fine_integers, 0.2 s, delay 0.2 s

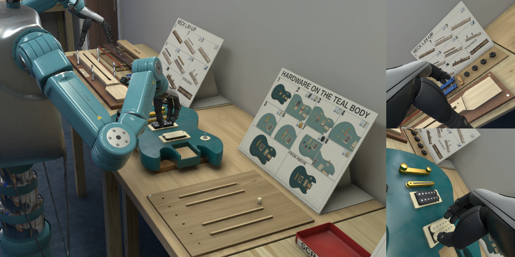R 415 -240 979, 0 1 -100, 91 40 1, 29, tips 15 25 124, 24 69 125, 6 69 125. L 420 318 1097, 0 0 -100, -100 0 0, 96, tips 15 12 123, 21 -106 124, 4 -106 125. Base. Camera -293 -1509 1612, 49 77 -41, 85 -53 1
41476,-24012,97887,17130,26323,114,2901,1531,2471,12439,2361,6856,12548,631,6888,12513,42035,31820,109733,-22197,22229,-63,9600,1521,1197,12310,2117,-10567,12423,410,-10621,12529,0,0,0

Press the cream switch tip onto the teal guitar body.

43472,-34091,97942,17631,25919,17,2893,1522,2438,12430,2357,6850,12550,632,6954,12507,42037,31811,109773,-22192,22215,-48,9600,1521,1197,12310,2117,-10567,12424,410,-10621,12529,2,-4,0
